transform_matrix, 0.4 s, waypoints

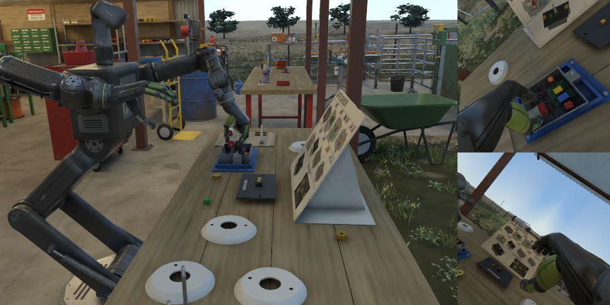R 330 -401 245, 67 19 -71, 69 18 70, 70, tips 15 5 125, 21 89 126, 4 89 125, -12 90 122, -27 91 108. L 472 -1 60, -26 -1 -97, -97 0 26, 20, tips 15 -26 124, 23 -61 125, 6 -61 125, -10 -43 56, -22 -42 51. Base. Camera 636 -1460 460, -12 95 -29, 99 12 -3
right matrix: -0.264 0.691 0.673 0.330 0.964 0.184 0.189 -0.401 0.007 0.699 -0.715 0.245; gripper: 0.070; thumb: 0.015 0.005 0.125; index: 0.021 0.089 0.126; middle: 0.004 0.089 0.125; ring: -0.012 0.090 0.122; little: -0.027 0.091 0.108
left matrix: 0.001 -0.965 -0.261 0.472 -1.000 0.003 -0.015 -0.001 0.015 0.261 -0.965 0.060; gripper: 0.020; thumb: 0.015 -0.026 0.124; index: 0.023 -0.061 0.125; middle: 0.006 -0.061 0.125; ring: -0.010 -0.043 0.056; little: -0.022 -0.042 0.051
base: 0.000 0.000 0.000

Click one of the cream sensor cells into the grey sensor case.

right matrix: -0.265 0.689 0.675 0.330 0.964 0.184 0.191 -0.400 0.007 0.701 -0.713 0.245; gripper: 0.069; thumb: 0.015 0.005 0.124; little: -0.028 0.092 0.108
left matrix: -0.007 -0.967 -0.255 0.472 -1.000 0.008 -0.003 -0.001 0.005 0.254 -0.967 0.050; gripper: 0.006; thumb: 0.016 -0.042 0.120; index: 0.023 -0.053 0.123; middle: 0.005 -0.053 0.122; little: -0.021 -0.041 0.051
base: 0.000 -0.001 0.000
